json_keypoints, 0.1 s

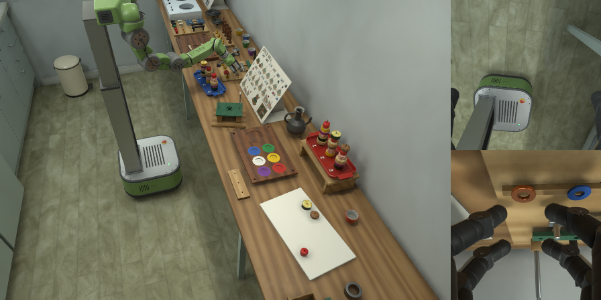R 709 -19 911, 60 -4 -80, 7 100 0, 32, tips 18 -24 146, 18 25 147, -18 23 147, -18 -23 146. L 96 750 1008, 0 0 -100, 100 10 0, 126, tips 18 74 147, 18 -74 147, -18 -74 147, -18 74 147. Base. Camera 70 -1900 2141, 20 68 -71, 96 -28 0
{"right": {"points": [636.9, -13.5, 1006.7, 707.6, -44.6, 911.2, 711.2, 7.5, 911.2], "thumb": [18.3, -23.6, 146.5], "index": [18.4, 24.7, 147.1], "middle": [-18.4, 22.9, 146.5], "ring": [-18.4, -22.9, 146.4]}, "left": {"points": [95.6, 750.4, 1128.2, 168.4, 757.5, 1008.2, 23.0, 743.4, 1008.2], "thumb": [18.4, 74.0, 146.6], "index": [18.4, -74.0, 146.6], "middle": [-18.4, -74.0, 146.6], "ring": [-18.4, 74.1, 146.5]}, "base": [0.0, 0.0, 0.000]}

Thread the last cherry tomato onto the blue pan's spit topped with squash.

{"right": {"points": [640.9, -13.5, 1026.2, 708.0, -44.2, 928.1, 711.6, 7.2, 928.0], "thumb": [18.4, -23.9, 146.4], "index": [18.4, 23.7, 147.4], "middle": [-18.4, 22.7, 146.9], "ring": [-18.4, -22.2, 146.8]}, "left": {"points": [95.6, 750.4, 1128.1, 168.4, 757.5, 1008.1, 22.9, 743.5, 1008.0]}, "base": [-0.1, -0.2, 0.000]}
